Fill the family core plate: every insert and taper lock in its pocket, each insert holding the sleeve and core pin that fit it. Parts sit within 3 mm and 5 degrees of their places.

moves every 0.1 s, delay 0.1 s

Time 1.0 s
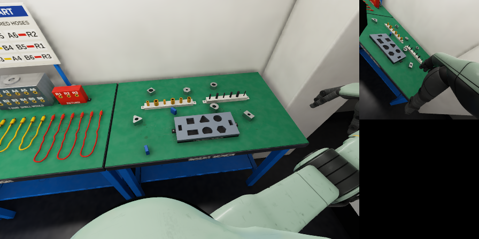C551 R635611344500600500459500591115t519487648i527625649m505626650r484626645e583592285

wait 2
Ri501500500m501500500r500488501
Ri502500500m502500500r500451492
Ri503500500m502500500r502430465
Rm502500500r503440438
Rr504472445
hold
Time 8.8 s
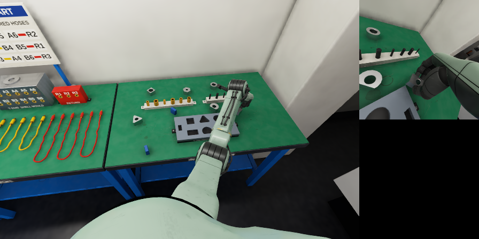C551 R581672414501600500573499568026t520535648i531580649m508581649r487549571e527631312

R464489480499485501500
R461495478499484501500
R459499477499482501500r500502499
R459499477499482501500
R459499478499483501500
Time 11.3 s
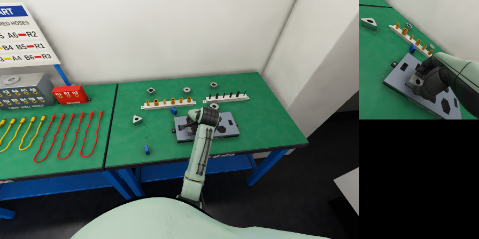C551 R518676379500600499486501599026t520535648i531580649m508581649r487552568e505659278

R500499500
R501500501
R501501500
R500501500
R500502500
R500503500
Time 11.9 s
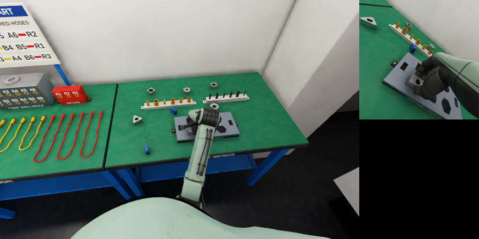C551 R518677379500600499486501599026t520535648i531580649m508581649r487552568e505659278

R500505499
R500506499
R500503500
hold
hold
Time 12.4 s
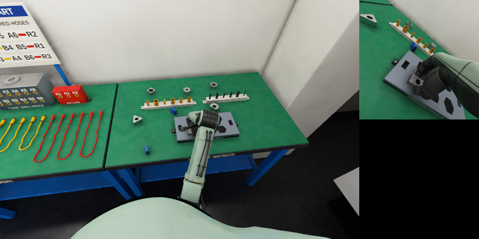C551 R518680379500600499486501599026t520535648i531580649m508581649r487552568e505660276

hold
R500500500t501510497i499495499m500495498
R500501500t499500500i500499500m500499500
Rt500499500i500501500m500501500
Rm500501500
Rt500500499i500501500m500501500
R500499499i500501500m500502500
R499492499t500495500i500506500m500505500r500500501
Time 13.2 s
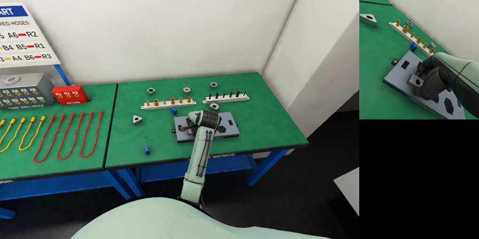C551 R518680379500600499486501599030t520532648i531582650m508582649r487552568e505660276

R498484499t500491501i500509500m500507500r500498505
R491483496t500492501i500507500m500505500r500499506
R482486492i500502500m500502500r500499506
R469491487500499500500t500499500i500498500r500499506
R458494482r500498505
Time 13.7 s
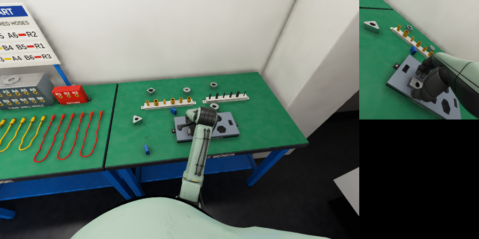C551 R514674377500600499486501599046t520524649i531590650m508589650r487551573e504660277

R452497479r500498504
R452499479
R452500479
R453500479500499500500r500500501
R453500480
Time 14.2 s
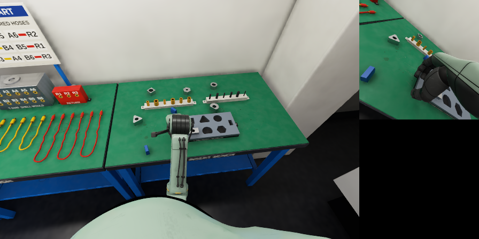C551 R489672366500600499486501599045t520524649i531588650m508589650r487548579e495663267

R453500480500499501500
R456502481
R461505483
R473508488
R484508493
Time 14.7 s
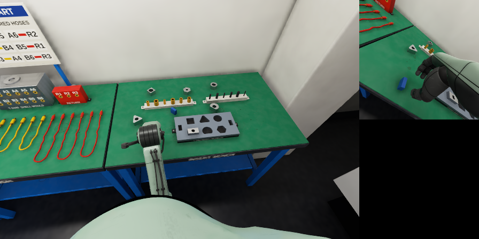C551 R464673356501600500485500599045t519524649i531588650m508589650r487548580e490665259

R493505497
hold
hold
hold
R500505501i500501500
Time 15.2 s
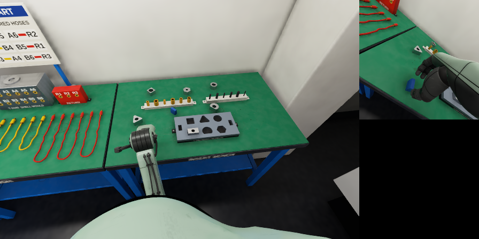C551 R459675354500600500485500599045t520524649i531588650m508589650r487548580e490665257

R500511501t500505500i500499500m500498500r500500499
R500515501t500501500m500499500r499500500
R500515501t500503500m500499500r500500499
R500514500t500499500i500499500m500499500r500500501
R500512500t500499500
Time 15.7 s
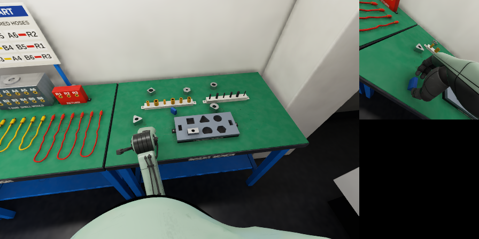C551 R459681354500600499484501599041t520527649i531587650m508587650r486548579e491666254

R500507500
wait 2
Rt500501500i500499500m500499500
Rt500505500i500496500m500496500
hold
Rt500504500i500496500m500496500
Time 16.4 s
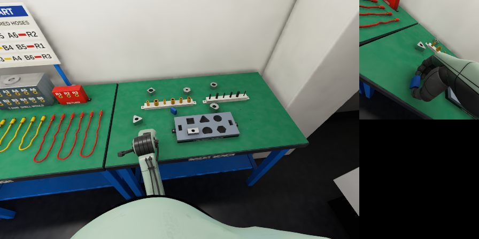C551 R459684354500600500484500599039t520527649i531586650m508585649r486548580e491666252

Rt500499500i500496500m500496500
Ri500496500m500496500
Ri500501500m500496500
Rm500496500
R500500499m500496500
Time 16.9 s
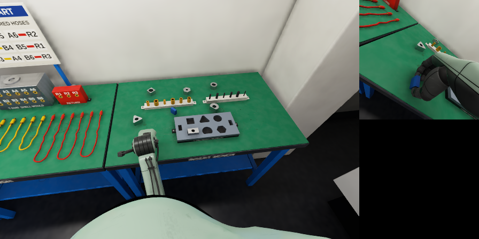C551 R459684354500600500484500599032t519528649i531581650m508579649r486548580e491666252

Rm500496500
Rm500496500
Rm500496500
Rm500496500
Rm500496500
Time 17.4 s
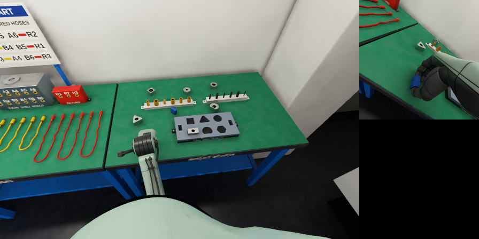C551 R459684354500600500484500599030t519528649i531583650m508573650r486548580e492666252

Rm500496500
Rm500495500
Rm500495500
Rm500495500
Rt500504500i500499500m500499500r500500499
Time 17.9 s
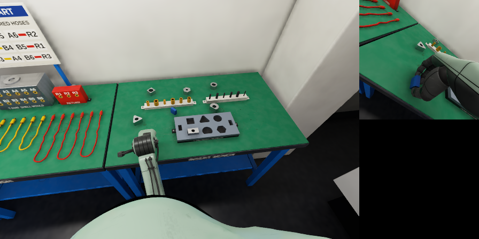C551 R459684354500600500484500599027t519528649i531583650m508566650r486548580e492666252

Rt501511498i499496499m500497498r500500497
Rt501518496i499492498m499495496r500500496
Rt501513497i499494499m500496498
R500498500i499492499r500500496
R501492501
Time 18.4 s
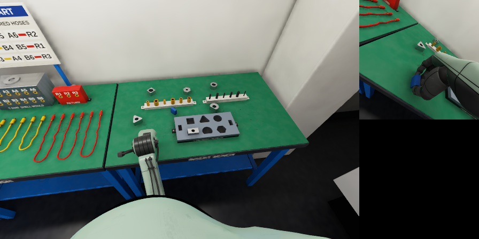C551 R459684354500600500484500599018t519534648i531583650m507560647r486548577e492666252

R504485504t501511498i499489498m500498500r500500497
R514480512500502500500t502513497i499488497r500501497
R525479519500504500500t502515496m499497499r500501497
R533483525500505500500t502516496i498488497r500501497
R537489529500506500500t502517496i498486497m500496499r500501497
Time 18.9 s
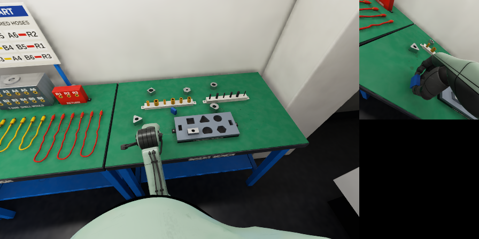C551 R466676359500600500487500599018t519534648i532583650m508560648r486549571e491665259

R538492530500506500500r500501497
R538493530501506500500m500498499r500501498
R539495530501506499500
R538496529500506499500
R535497527500506499500t503516496i497485496m500499500r500501499
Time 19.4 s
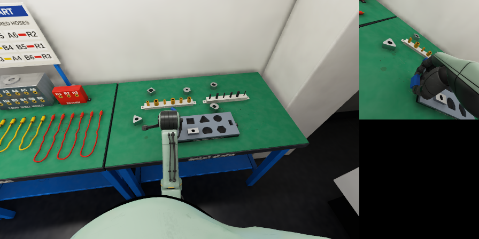C551 R487672375499600500499500600016t519535648i532583651m508558648r486551568e494662273

R530498524501505499500
R521501517501504499500
R513503510
R506502504501501500500
hold
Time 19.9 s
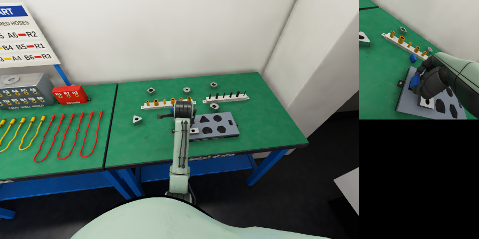C551 R501673387500600499507501600016t519535648i531583651m508558648r486552567e498658282

hold
R499500500
hold
R500501499501502500500t503517495i497484495m500501500
R501503498503504500500
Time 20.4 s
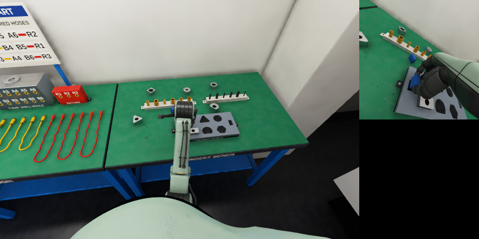C551 R501673387500600500507500600016t519535648i531583651m508558648r486552567e498658282

R501505497503505500500
R500505498502504500500
R500504499501502500500
R500502500
hold
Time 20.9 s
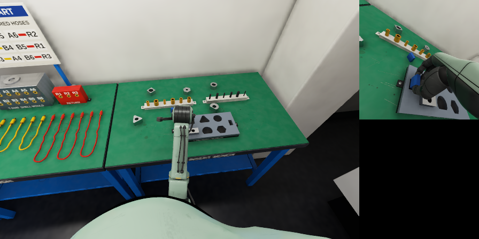C551 R502675386500600504514496599016t519535648i531583650m508558648r486552567e497660278

hold
R500500499
R500501499500499500500
R500501500
R500502500i498484496m500501502
R500503500
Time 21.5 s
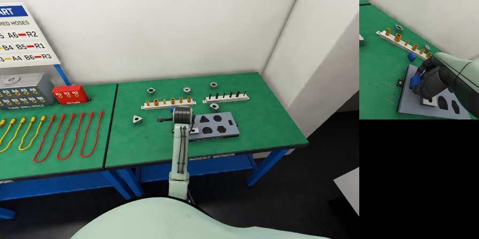C551 R502676386500600504513496599016t519535648i531583650m508558648r486552567e497660277

R500504500
R500505500
R500506499
R500504499
hold
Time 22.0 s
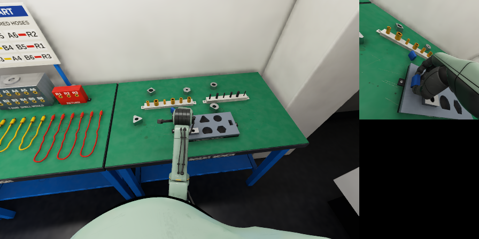C551 R502679386500600504513496599016t519535648i531583650m507558649r486552567e497660276

hold
R500500500t503512497i498487497m500501500
R500501500t501504499i499496499
Rt500499500i500501500
hold
Rt500499500m500502501
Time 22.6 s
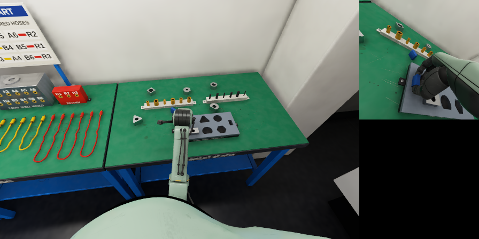C551 R502680386500600504513496599018t519534648i531585651m507559649r486552567e497661276

R500498500i500501500
R500491500t500497500i500503500m500504501
R499484500t500493500i500506499m500510500r500499504
R496482501500501500500t500491500i500508499m500516500r500497507
R491484502t500490500i500509499m500520500r500497509
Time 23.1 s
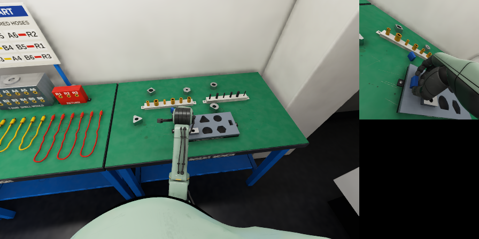C551 R502676386500600504513496599026t519531649i531588650m507564650r486551568e497660277

R478488505500503500500t500490500i500509500m501522500r500498508
R465493508499505500500t500489500i500509500m501520500
R456498511499505500500t500493500r500500503
R452500512499506500500t500497500i500502500
R452502511499507500500t500501500i500499500r500500501
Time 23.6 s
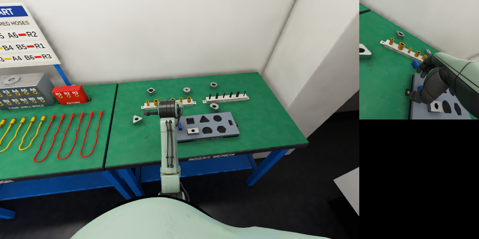C551 R487671390500600503520497598063t519515649i531602650m508594650r486548578e492658283

R452502511499506500500i500497500
R451502511499506500500
R451502511500506500500i500497500
R452502512500506500500i500497500
R453503511500506501500i500497500
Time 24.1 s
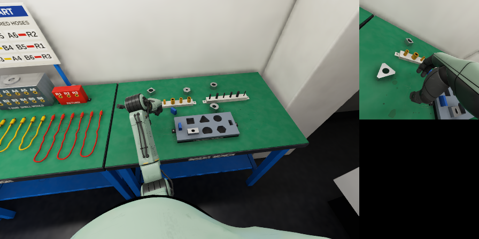C551 R460672396500600501532499595062t519516649i531599650m508596650r486548579e479652291

R457505510500506501500i500497500
R463507509500505500500
R474508506500503500500
R485508503
R494505501
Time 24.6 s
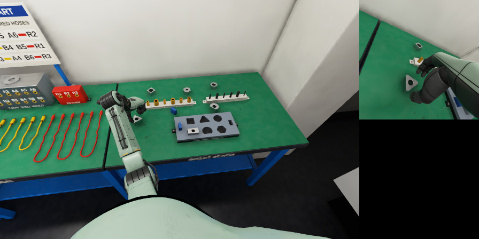C551 R439675401501600500541500591060t519516649i531596650m508596650r486548579e467645298

hold
R500500500
hold
R500501500t500501500i500498500m500499500
R500504501t501503500
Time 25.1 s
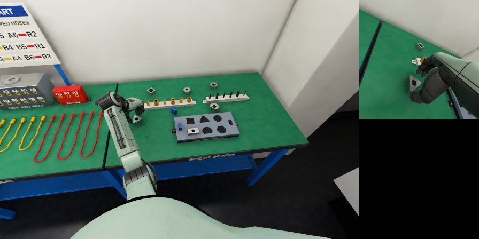C551 R437677401500600501541499591060t519516649i531596650m508596650r486548579e466645298

R500509501500501500500t501508500i499496500m500497500r500500498
R500512501t500501500i500499500m499500500r500500501
R499512500t500499500i500501500m500499500r500500501
R499511500
R500509500i500501500
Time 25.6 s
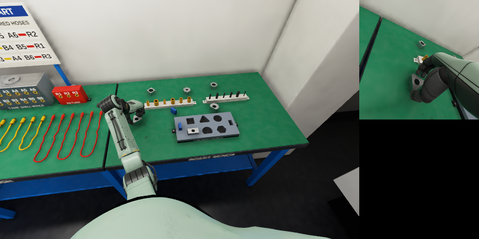C551 R437682402500600500542500591056t519519649i531594650m508594650r486548580e466645298

R500505500
R500502500m500501500
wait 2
Rt500502500i500498500m500498500
Rt500505500i500495500m500495500
hold
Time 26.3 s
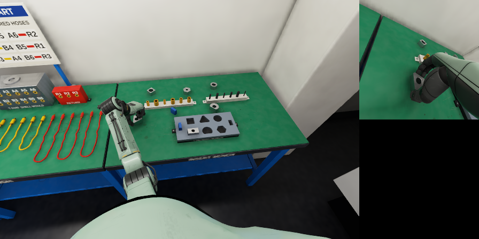C551 R437684402500600501542499591055t519519649i531593650m508593650r486548580e466645297

Rt500504500i500495500m500495500
Rt500504500i500495500m500495500
Rt500502500i500499500m500499500
Rt501511498i499496499m500496499r500500497
R500500499t501520495i499492498m499492497r500500496
R501498499t502523495i499490498m499490497
R502490500t502523495i499488498m499488497r500500496
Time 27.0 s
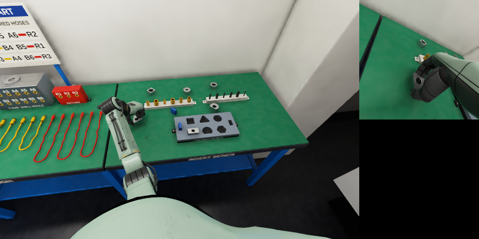C551 R437684402500600501542499591045t520524648i531589650m508589650r486548577e466645297

R506481501500501500500
R521475501500503500500t501522495r500500497
R537475499500505500500m500489497r500501497
R548482499500507500500
R553490500499508500500r500501497
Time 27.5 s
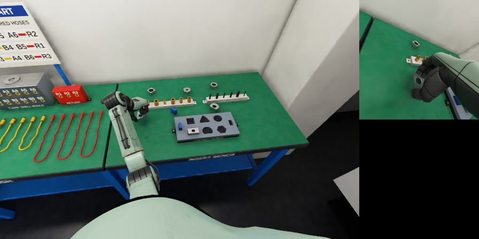C551 R446675402500600501546499589044t520525648i531588650m508588650r486549573e470646298

R555495500499508500500
R555496499500508500500r500501497
R555497499500508499500
R554497499500508499500
R554497499500508499500r500502499
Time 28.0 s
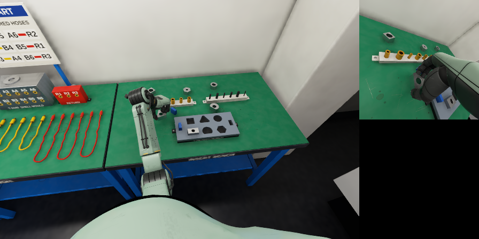C551 R476672401499600500559500581044t519525648i531588650m508588650r486550568e481649297

R554497499500508500500
R554497499500508500500
R554497499500508499500
R554497499500508499500
R553497499500507499500
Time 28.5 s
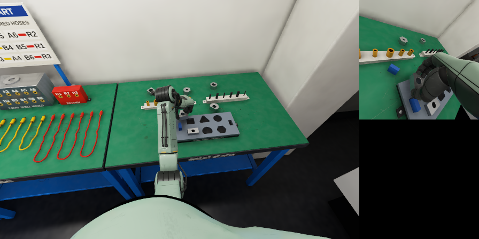C551 R506671401499600500571501571044t519525648i531588650m508588650r486552567e492650298

R550499499500507499500
R544501499500507499500
R532503499500505499500
R520503500501503499500
R509501500
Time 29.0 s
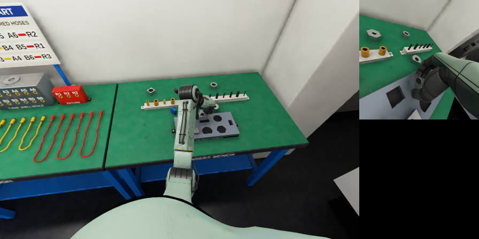C551 R531672400499600499579501562044t519525648i531588650m508588650r486552567e501648300

R502500499
R500499500500500500500
hold
R500499500
R500502500500501500500
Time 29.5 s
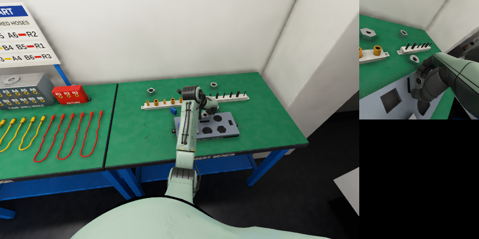C551 R534673401500600500580500561044t519525648i531588650m508588650r486552567e502648300

R500505500
R499505500
R499505500
R500502500
hold
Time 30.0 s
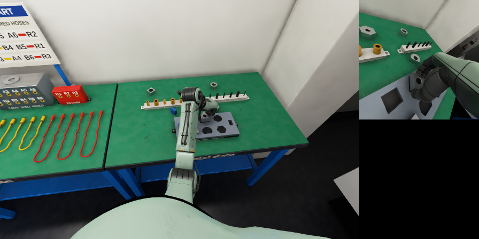C551 R534676401500600500580500560044t519525648i531588650m508588650r486552567e502649299

hold
hold
R500500499500501500500
hold
R500501500
R500501500
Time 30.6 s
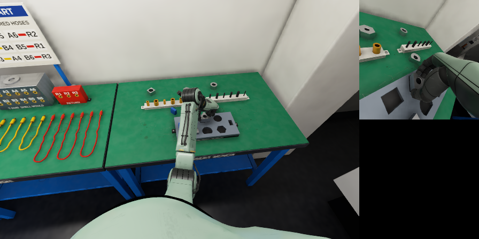C551 R534676401500600500581500559044t519525648i531588650m508588650r486552567e502649299

R500502500
R500504499
R500506499
R500506500
hold
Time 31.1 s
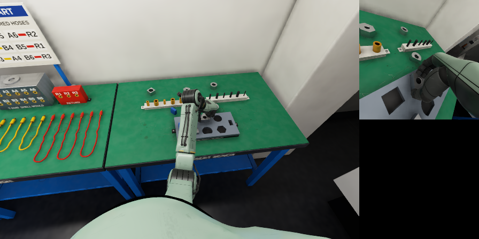C551 R534679401500600500581500559044t519525648i531588650m508589650r486552567e502649298

hold
hold
R500499499
R500500499t501517497i499491498m500491497
Rt500506499i500497499m500497499
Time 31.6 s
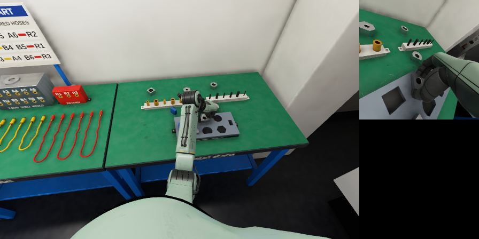C551 R534680401500600500581500559044t519525648i531588650m508588650r486552567e502649298

R500500500t500499500i500501500m500501500
hold
R500500499i500501500m500501500
Rt500500499i500501500m500501500
R500499500t500498500i500503500m500503500
R500492500t500494500i500505500m500505500r500498503
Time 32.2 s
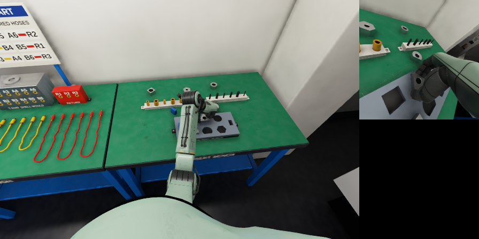C551 R534680401500600500581500559049t519522648i531590650m508591650r486552567e502649298

R500485501r500497507
R504484506500498500500t500497500i500502500m500502500r500497508
R509487512500496500500r500498508
R516491522500493500500
R523495532500491500500r500500504
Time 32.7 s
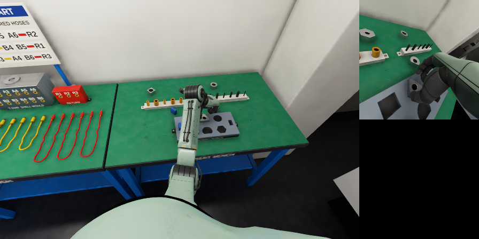C551 R537673405500600500578500563058t519517648i531595650m509595650r487548577e503647302

R526499537500489500500
R527502537500489500500
R525504534501490500500
R521506529502491500500
R514508520502494499500
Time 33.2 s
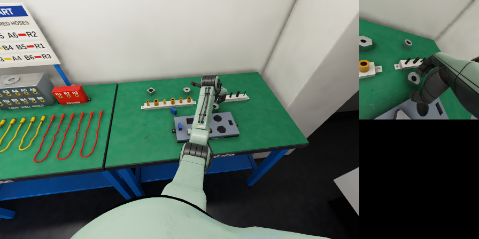C551 R551674424499600498564502577058t519517648i531594650m509595650r486549580e513633315

R508508512502497499500
R503505506
R501501502501499500500
hold
hold
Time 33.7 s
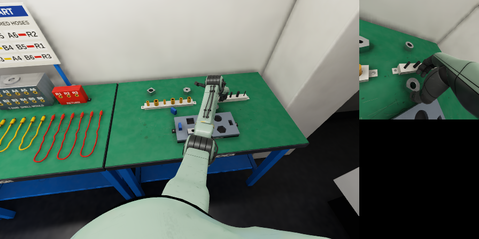C551 R554677429500600500560500580058t519517648i531594650m509595650r486549580e516627320

R500505500t500502500i500499500m500498500
R500509501m500499500
R500512501t501509500i499496500m500496499r500500498
R499512501t500502500i500497500m500498500r500499500
R499512500t500506500i500497500m500496500r500500499
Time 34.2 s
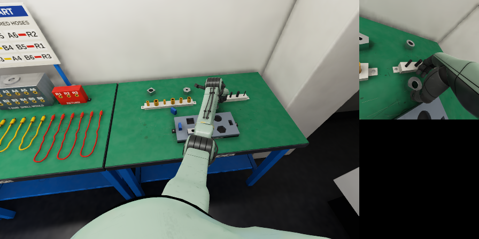C551 R554681429500600500560500580051t520522648i530592650m508592649r486549579e516627320

R500509500t500498500i501500500m500500501r500500501
R500505499
Rt500497500i500501500m500501500
R500500500
hold
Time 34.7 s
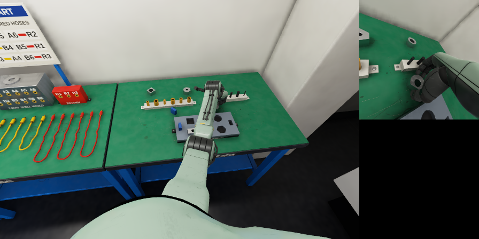C551 R554684429500600500560500580051t520521648i531591650m508591650r486548580e516628319

Rt500501500i500499500m500498500
Rt500505500i500495500m500495500
Rm500495500
Ri500495500m500495500
Rt500503500i500496500m500495500
Rt500503500i500499500m499500500
